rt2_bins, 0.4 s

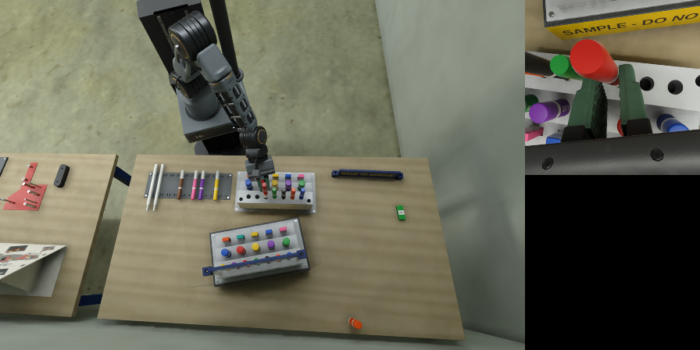R 507 158 1024, 71 -3 -71, -4 -100 0, 14. Base. Camera 834 122 1934, -38 4 -92, 26 96 -6

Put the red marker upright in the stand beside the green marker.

0 128 128 118 128 128 128 255 128 128 128
